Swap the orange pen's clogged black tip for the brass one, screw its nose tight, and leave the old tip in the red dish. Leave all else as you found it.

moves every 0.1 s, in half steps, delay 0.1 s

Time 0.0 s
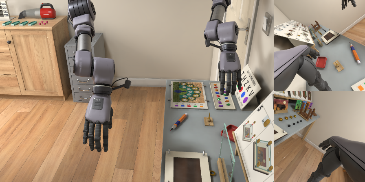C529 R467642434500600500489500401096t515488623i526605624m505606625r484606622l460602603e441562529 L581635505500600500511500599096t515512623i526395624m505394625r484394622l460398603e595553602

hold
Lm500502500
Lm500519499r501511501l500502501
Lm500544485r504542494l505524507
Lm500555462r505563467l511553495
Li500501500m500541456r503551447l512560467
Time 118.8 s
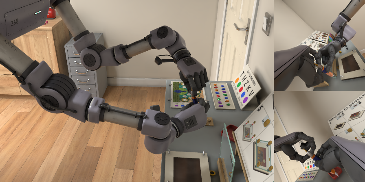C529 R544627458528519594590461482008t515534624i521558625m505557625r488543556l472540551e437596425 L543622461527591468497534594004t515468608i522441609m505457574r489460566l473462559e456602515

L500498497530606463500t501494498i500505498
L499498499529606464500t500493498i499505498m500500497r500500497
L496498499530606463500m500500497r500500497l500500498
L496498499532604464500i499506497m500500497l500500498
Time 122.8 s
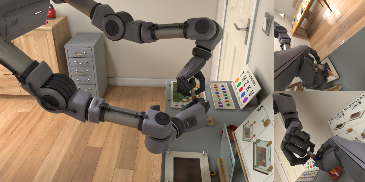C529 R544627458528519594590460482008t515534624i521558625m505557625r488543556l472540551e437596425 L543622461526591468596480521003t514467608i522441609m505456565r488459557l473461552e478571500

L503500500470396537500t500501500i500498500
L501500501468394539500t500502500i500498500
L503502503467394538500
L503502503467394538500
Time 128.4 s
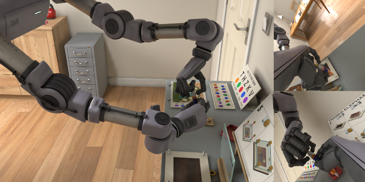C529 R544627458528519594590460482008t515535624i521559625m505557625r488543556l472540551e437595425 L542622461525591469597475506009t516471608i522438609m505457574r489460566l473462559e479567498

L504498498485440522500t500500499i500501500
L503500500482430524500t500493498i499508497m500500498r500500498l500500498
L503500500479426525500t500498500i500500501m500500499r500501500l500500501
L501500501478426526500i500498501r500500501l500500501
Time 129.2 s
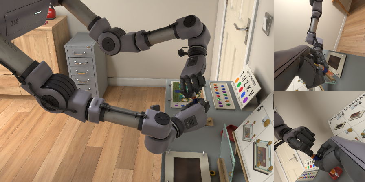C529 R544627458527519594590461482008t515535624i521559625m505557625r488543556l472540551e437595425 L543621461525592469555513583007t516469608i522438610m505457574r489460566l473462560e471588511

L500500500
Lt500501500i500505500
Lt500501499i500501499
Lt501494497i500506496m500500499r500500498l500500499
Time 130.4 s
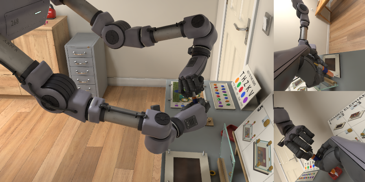C529 R544627458528519594590460481008t514534624i521558624m505557624r488543556l472540551e437596425 L543622460525591468591489540001t516466608i522443609m505456567r489460559l473462554e478576504

L499500501522574474500m500500497r500499497l500499498
L499498501515546484500
Rt505536482i499486494m500481489 L499500501507518496500
L500500503m500499498r500499499l500499498
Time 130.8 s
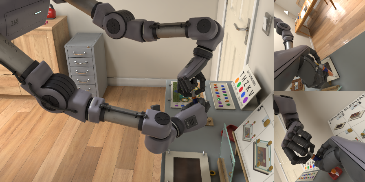C529 R544627458528519594590461481008t515534624i521558624m505557624r488543556l472540551e437596426 L542622460524592469597478511001t516466608i522443609m505456564r488459557l473461553e480566498

hold
Lt501488495i499511494
Lt500496498i499504498m500501501l500500501
Lt500501500i500499500r500501500l500501502
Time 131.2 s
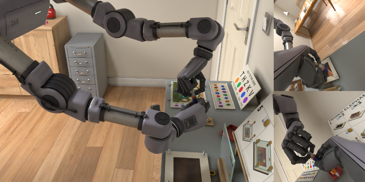C529 R544627458528519594590460482008t515534624i521558624m505557624r488543556l472540551e437596426 L542622460524592469597478511002t516466608i522443610m505456563r488458556l472461552e480566498

hold
Lt500501500i500499500
Lt500501500
Lt500503500i500497500
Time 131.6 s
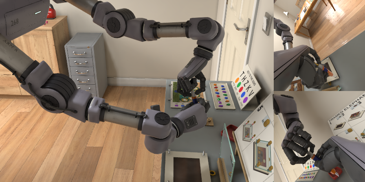C529 R544627458528519594590461482008t515534624i521558624m505557624r488543556l472540551e437596425 L543622461525592469597478511004t516468608i522441610m505457564r488459556l473461553e480566498

Lt500507500i501492499m500500503r500501503l500500502
Lt500506500m500500506r500501505l500501504
Lt500503500i501496500m500500506r500501506l500501505
L500498500500498500500t500501500m500500506r500501506
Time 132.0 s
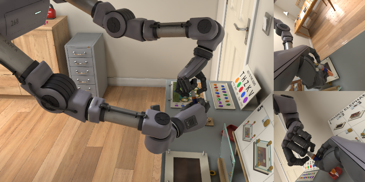C529 R544627458528519594590461482008t515534624i521558624m505557624r488543556l472540551e437596425 L543622461525592469597478511014t516474608i523433609m505457569r489460561l473462557e480566498

L499494501496488504500t500501500i500499500m500500504r500500505l500500502
L499488504492474509500i500499500m500500503l500500501
L497480509486454517500l500500501
L496472513482436524500m500500501
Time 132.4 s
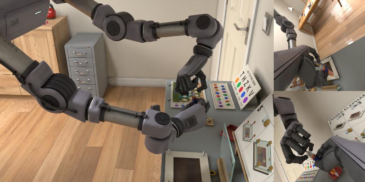C529 R544627458527519594590461482008t515534624i521558624m505557624r488543556l472540551e437595425 L542619461525592469594486532015t516475608i523433609m505457573r489460566l473462559e478572502

L493468516479428530500
L490472516480430533500
L486488514481436537500
L485506510481442543500
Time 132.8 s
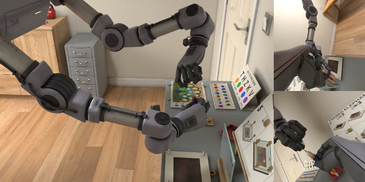C529 R544627458527519594590461482008t515534624i521558624m505557624r488543556l472540551e437595425 L539614465517593467561517578015t516475608i523433609m505457574r489460566l473462559e473586513

R496496496503498503500 L485516510481444549500
R491494492510498507500t505537481m500482490 L485518510481450551500
R487490485516496512500 L483516509480454553500
R483484481520494517500 L482512510480456556500
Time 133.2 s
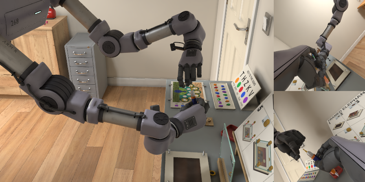C529 R542625456525514596592467481008t515534624i521558624m505557624r488543556l472540551e435597425 L536617466497591458522541588015t516475608i523433609m505457574r489460566l473462559e468595524

R481482479523494519500 L482506510479460557500
R480482478525494521500 L482504510479462560500
R480482478525494521500 L487506502477464561500
R481482479522494518500 L497508492477466559500
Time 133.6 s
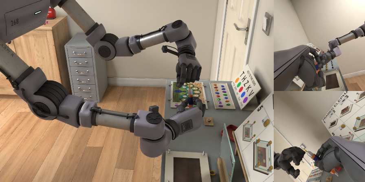C529 R538621452519500598597485481008t515534624i521558624m505557624r488543556l472540551e429602424 L531617467474576440474554580015t516475608i523433609m505457574r489460566l473462559e462601533

R485488483517494514500 L503514486477468559500
R491492489512496508500 L507520481477470561500
R496496493507500504500 L512524481476470563500
R499498499 L517524485476468563500
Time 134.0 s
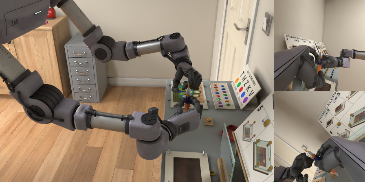C529 R535618449517492598598494483008t515534624i521558624m505557624r488543556l472540551e427603423 L532620463461548422434545561015t516475608i523433609m505457574r489460566l473462559e458604534

L517528491476468563500
L518528495476470560500
L520530497476472557500
L517532497477474553500
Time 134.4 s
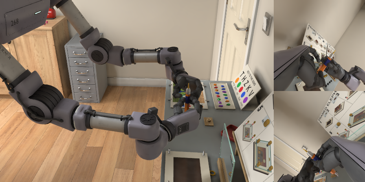C529 R535618449517492598598494482008t515534624i521558624m505557624r488543556l472540551e427603423 L537624461465514407408516537015t516475608i523433609m505457574r489460566l473462559e454606534

L507524484485480539500
L499514472492488520500
L495504470495496509500
L495500479
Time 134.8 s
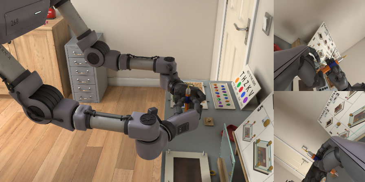C529 R535618449517492598598494482008t515534624i521558624m505557624r488543556l472540551e427603423 L537627456473499404404500527015t516475608i523433609m505457574r489460566l473462559e451608530

L497500489
hold
hold
hold
L498498496503496500500t500499500i500501500
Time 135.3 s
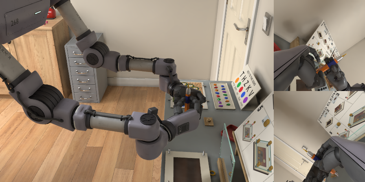C529 R535618449517492598598494482008t515534624i521558624m505557624r488543556l472540551e427603423 L537627455473499404404500527015t516475608i523433609m505457574r489460566l473462559e451608529

L497498489506492500500t500496499i500504499m500500498r500500498l500500499
L494500480506492500500t500499500i500501500m500499500r500500501l500500501
L491500475506492500500m500500501r500500501
L494498478l500500501
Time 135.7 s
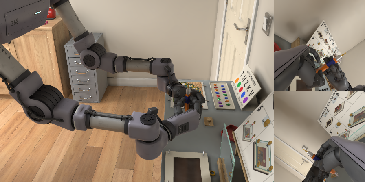C529 R535618449517492598598494482008t515534624i521558624m505557624r488543556l472540551e427603423 L536627452478503403403499522012t516473608i523435609m505456573r489460566l473462559e446610526

L497500483
L500500492
hold
hold
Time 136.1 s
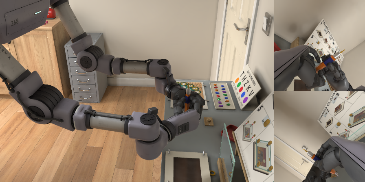C529 R535618449517492598598494482008t515534624i521558624m505557624r488543556l472540551e427603423 L536627449479504402402499521013t516473608i523434609m505457574r489460566l473462560e445610524

Lt500498500i500501500
Lt500495500i500504500
Li500505500
Li500505500
Li500505500
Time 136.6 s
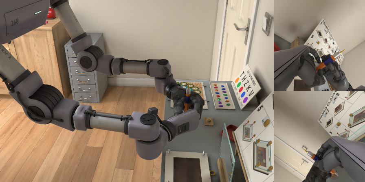C529 R535618449517492598598494482008t515534624i521558624m505557625r488543556l472540551e427603423 L536627449479504402402499521006t516469608i522439609m505457574r489460566l473462560e445610524

Lt500503500i500505500
Li500505500
Lt500500499i500501500
Lt500495499i500503498m500500498r500500498l500500498
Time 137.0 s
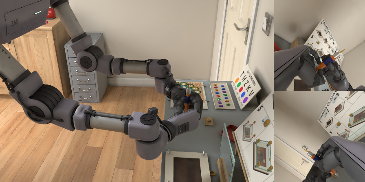C529 R535618449517492598598494482008t515534624i521558625m505557624r488543556l472540551e427603423 L536627449479504402402499521007t516472608i522443610m505457574r489460566l473462560e445610524

Lt501492498i500505496m500500497r500500497l500500497
Lt501492498i500506496m500500497
Lt501492497i499508496m500500497r500500497l500500497
Lm500500497r500500497
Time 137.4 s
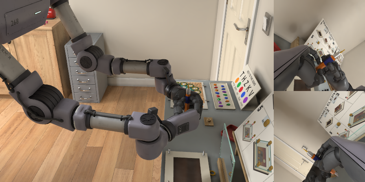C529 R535618449517492598598494482008t515534624i521558625m505557625r488543556l472540551e427603423 L536627449479504402402499521003t516468608i522443609m505457571r489460564l473462557e445610524

Lm500500497l500500498
Lm500500497r500500497l500500498
Rt504528488i499489496m500485493 Lm500500497l500499498
Rt501510497i500496499m500495498
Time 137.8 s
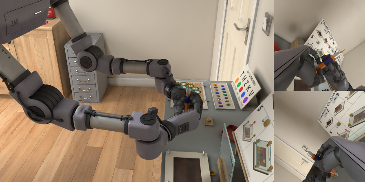C529 R535618449517492598598494482008t515534624i521558625m505557625r488543556l472540551e427603423 L536627449479504402402499521003t516468608i522443609m505457568r489460560l473462554e445610524

Rt500499500i500501500m500500499 Lm500500497r500499497l500499498
Rm500501500
Ri500501500
Rt500501499i500501500m500501500 Lm500499498r500499499l500499499
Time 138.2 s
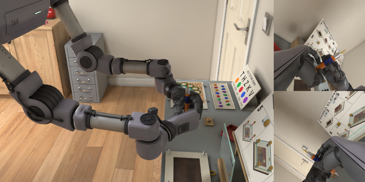C529 R535618449517492598598494482013t515531624i522560625m505559625r488543556l472540551e427603423 L536627449479504402402499521003t515468607i522443609m505457564r488459557l473461552e445610524

Rt500499500i500503500m500503500
Rt500494499i501507500m500508499r500499503l500499502
Rt501490499i501511500m500510500r500498506l501498505
Rt501490500r500497507l501498506
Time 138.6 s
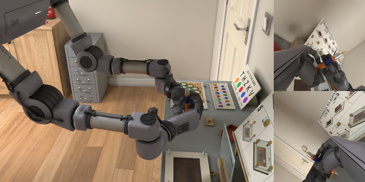C529 R535618449517492598598494482025t515526624i522566625m505566624r488542559l473539553e427603423 L536627449479504402402499521003t515467607i522444609m505456563r488458556l472460551e445610524

Rt500496501i500504501r500499505l500499505
Rt500501501m500502501r500500504l500500504
R500500497r500500503
R498500490t500502500m500501500
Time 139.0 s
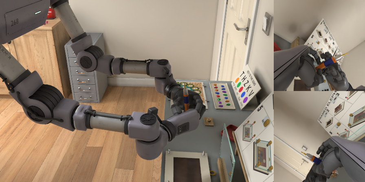C529 R535618449517492598598494482033t515523625i523570626m505570626r489540565l473538559e427603423 L536627449479504402402499521003t515467607i522444609m505456563r488458556l472460551e445610524

R497502477 L501500501
R492504459 L502500510
R485506444497500500500 L505500521501500499500
R467508436490500504500 L505508535508502497500
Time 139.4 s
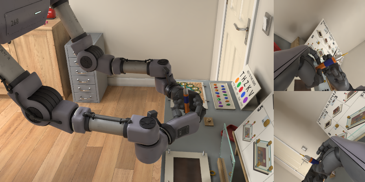C529 R534619442517492598598494482032t515523625i523570626m505571625r489540566l473538559e426603418 L536627450479504402402499521003t514467607i522444609m505456563r488458556l472460551e445610526

R450510433485502507500 L505522547518502490500
R432506438479504510500 L501544545535504481500
R418500444475506512500 L498564537552508472500
R408488451473508511500 L498572537561510467500
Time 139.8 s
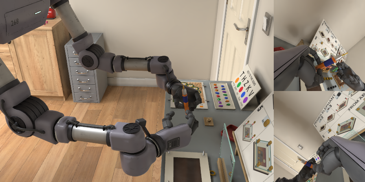C529 R519621427520510597598498480032t515523625i523570626m505571625r489540566l473538559e409610412 L537638461478532408404507525003t514467607i522444609m505456563r488458556l472460551e446610530

R406476463475508509500 L498574542566512469500
R406464477476508508500 L503570555569512469500
R411458487479508508500 L506562564569514469500
R431462495485506505500 L507552573570514470500t503492497i499507497m500499500r500499500l500499499
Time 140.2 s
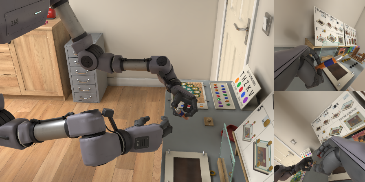C529 R502616420525528593597500474032t515523625i523570626m505571625r489540566l473538559e386615408 L537653471482572432408513538003t514467607i522444609m505456563r488458556l472460551e444611529

R456472500490504502500 L507544579570514473500
R480486500 L510532585570514476500
L510520582565514479500
L510510562551510485500
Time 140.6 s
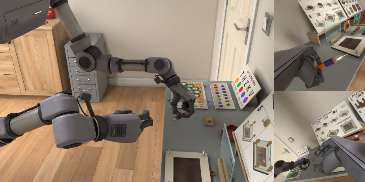C529 R493611420527535590596500471032t515523625i523570626m505571625r489540566l473538559e380615407 L539662491494597478415507553003t515467607i522443610m505455563r488457556l472459550e443611527

L507504542535508489500
L503502520518504495500
L500500506
hold
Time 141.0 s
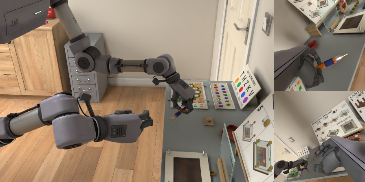C529 R493611420527534590596500471032t515523625i523570626m505571625r489540566l473538559e380615407 L540663500500600500418500557003t515467607i522443610m505455563r488457556l472459550e442611526

hold
L500510500500494500500
L500520500500490500500
L497534500500486500500
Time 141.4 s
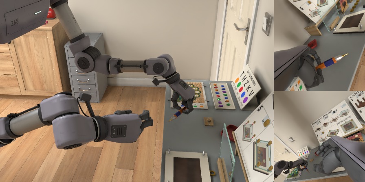C529 R493611420527534590596500471032t515523625i523570626m505571625r489540566l473538559e380615407 L540665500500600500416500555003t515467607i522443610m505455563r488457556l472459550e442611525

L497544500500484500500
L497544500500488500500
L500532500499494499500
L503520500
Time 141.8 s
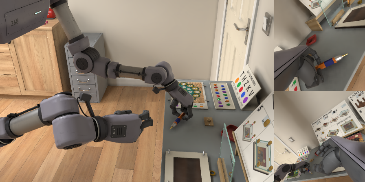C529 R493611420527534590596500471032t515523625i523570626m505571625r489540566l473538559e380615407 L540673500500600500412500547003t515467607i522443610m505455563r488457556l472459550e441611524

L501510501t502495498i499506497
Lt501498499i500502499
Lt500501500i500499500
hold
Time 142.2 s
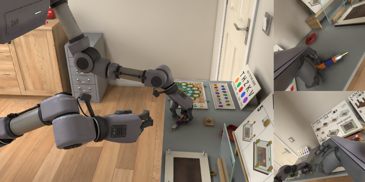C529 R493611420527534590596500471032t515523625i523570626m505571625r489540566l473538559e380615407 L540675500500600500412500547004t515468607i522443610m505455563r488457556l472459550e441611524

Lt500501500i500499500
Lt500501500i500499500
Lt500503500i500497500
Lt501507501i501491500m500501503r500501503l500501502
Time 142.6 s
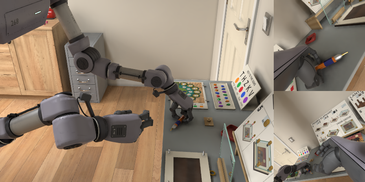C529 R493611420527534590596500471032t515523625i523570626m505571625r489540566l473538559e380615407 L540675500500600500412500547006t515469607i522441610m505455563r488457556l472459550e441611524

Lm500502507r500501505l500501504
Lt501503501i501495500m500502507r500501505l500501504
Lt500499500m500501507r500501505l500501505
Lm500500505r500501504l500501504
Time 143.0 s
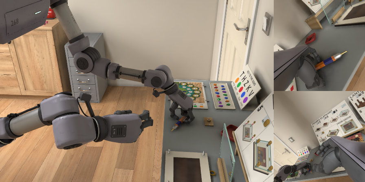C529 R493611420527534590596500471032t515523625i523570626m505571625r489540566l473538559e380615407 L540675500500600500412500547015t516475608i523433610m505457570r488458562l473461555e441611524

Lr500501504l500501504
Ll500501503
hold
hold
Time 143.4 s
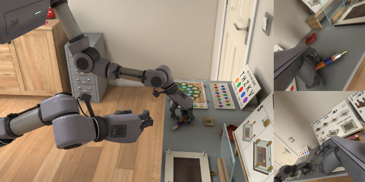C529 R493611420527534590596500471032t515523625i523570626m505571625r489540566l473538559e380615407 L540675500500600500412500547014t515474608i523433610m505457574r489459566l473462559e441611524

L500490500m500500501
L499476499
L494456500
L489440503t500502500i500498499
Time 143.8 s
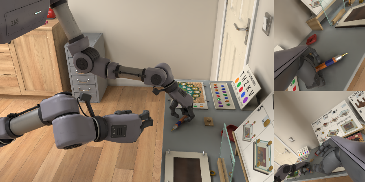C529 R493611420527534590596500471032t515523625i523570626m505571625r489540566l473538559e380615407 L540670500500600500412501547014t515474608i523433610m505457574r489459566l473462560e440612524

L479430508501500501500t500506500i500495499
L471428511t500509501i501492500
L470442508t500511503i501490503
L479464505t500509505i501491505
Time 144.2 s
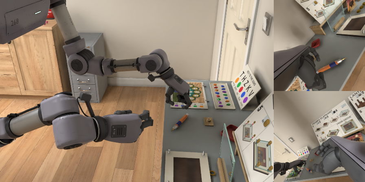C529 R493611420527534590596500471032t515523625i523570626m505571625r489540566l473538559e380615407 L534655502500600500411500546026t515482609i523425610m505457575r489459566l473462560e434614525

L490482502t500506504
hold
hold
hold
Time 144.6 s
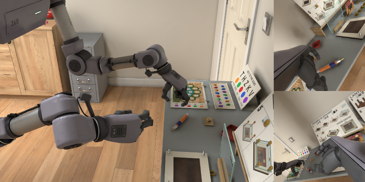C529 R493611420527534590596500471032t515523625i523570626m505571625r489540566l473538559e380615407 L533653502500600500412500547035t515488613i524419614m505457575r489459566l473462560e433614525

hold
hold
hold
hold
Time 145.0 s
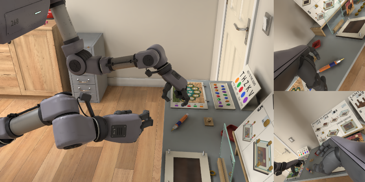C529 R493611420527534590596500471032t515523625i523570626m505571625r489540566l473538559e380615407 L533653502500600500412500547035t515488613i524419614m505457575r489459566l473462560e433614525

hold
hold
hold
hold
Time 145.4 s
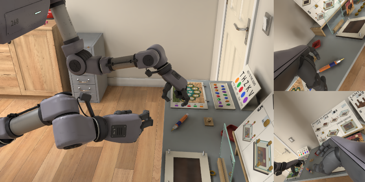C529 R493611420527534590596500471032t515523625i523570626m505571625r489540566l473538559e380615407 L533653502500600500412500547035t515488613i524419614m505457575r489459566l473462560e433614525

done
